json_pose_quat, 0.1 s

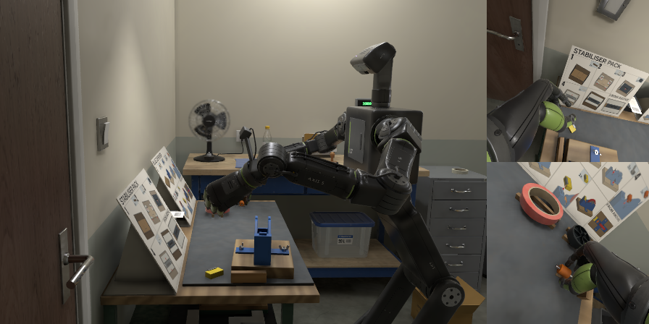R 455 -490 25, 0 -10 -100, 100 -3 0, 13, tips 15 28 124, 15 68 125, 6 43 74, -10 40 66, -22 39 60. L 588 368 254, 11 -78 -61, -93 -30 23, 8, tips 15 -30 124, 15 -63 125, 7 -44 74, -10 -40 66, -21 -39 59. Base. Camera 613 1512 556, -8 -98 -17, -100 8 2
{"right": {"position": [0.455, -0.490, 0.025], "rotation": [0.035, 0.718, 0.694, -0.035], "gripper": 0.013, "thumb": [0.015, 0.028, 0.124], "index": [0.015, 0.068, 0.125], "middle": [0.006, 0.043, 0.074], "ring": [-0.010, 0.040, 0.066], "little": [-0.022, 0.039, 0.060]}, "left": {"position": [0.588, 0.368, 0.254], "rotation": [0.335, 0.754, -0.487, 0.286], "gripper": 0.008, "thumb": [0.015, -0.030, 0.124], "index": [0.015, -0.063, 0.125], "middle": [0.007, -0.044, 0.074], "ring": [-0.010, -0.040, 0.066], "little": [-0.021, -0.039, 0.059]}, "base": [0.000, 0.000, 0.000]}

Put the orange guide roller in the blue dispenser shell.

{"right": {"gripper": 0.008, "thumb": [0.015, 0.032, 0.124], "index": [0.015, 0.064, 0.125]}, "left": {"position": [0.587, 0.368, 0.255], "little": [-0.022, -0.039, 0.059]}}
